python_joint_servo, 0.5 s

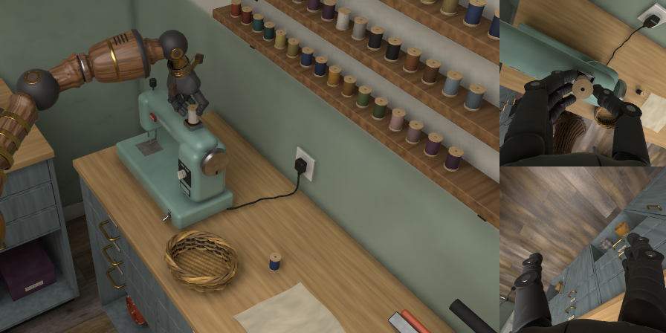R joints 53 0 61 0 -114 -90, 700 -236 975, 0 0 -100, 0 100 0, 126, tips 0 -75 145, 23 74 147, 0 74 147, -23 74 147. L joints -2 107 57 -82 82 -55, 414 840 1218, 15 24 -96, 92 -40 4, 27, tips 0 23 145, 23 -17 146, 0 -22 147, -23 -17 146. Torso joints 777. Camera 767 -540 2202, -10 76 -64, 98 17 5
right.servo_j([0.921, -0.001, 1.072, -0.001, -1.993, -1.571])
right.gripper.move(0.126)
right.move_thumb(0.000, -0.075, 0.145)
right.move_index(0.023, 0.074, 0.147)
right.move_middle(0.000, 0.074, 0.147)
right.move_ring(-0.023, 0.074, 0.147)
left.servo_j([-0.040, 1.866, 0.999, -1.431, 1.436, -0.955])
left.gripper.move(0.027)
left.move_thumb(0.000, 0.023, 0.145)
left.move_index(0.023, -0.017, 0.146)
left.move_middle(0.000, -0.022, 0.147)
left.move_ring(-0.023, -0.017, 0.146)
torso.move(0.777)

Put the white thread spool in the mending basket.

right.servo_j([0.923, -0.002, 1.068, -0.002, -1.990, -1.572])
left.servo_j([0.127, 1.801, 1.299, -1.564, 1.536, -0.747])
left.gripper.move(0.012)
left.move_thumb(0.000, 0.018, 0.144)
left.move_index(0.023, -0.017, 0.147)
left.move_middle(0.000, -0.016, 0.145)
left.move_ring(-0.023, -0.017, 0.147)
